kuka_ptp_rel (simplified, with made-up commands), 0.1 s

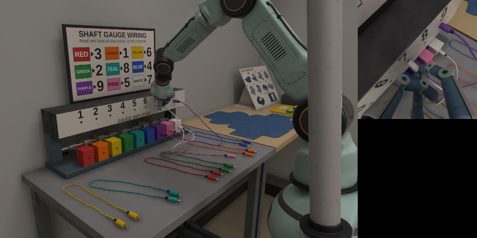R joints 0 26 94 -52 31 -148, 628 -101 1031, 48 -41 -78, -88 -24 -42, 17, tips 0 28 100, 10 6 144, -7 5 143. Torso joints 272. Base. Camera -174 737 1295, 62 -74 -27, -77 -64 1

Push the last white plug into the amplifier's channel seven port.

PTP_REL {A1 -0.05, A2 0.25, A3 -0.51, A4 0.28, A5 0.19, A6 -0.30}
GRIP(2.3)
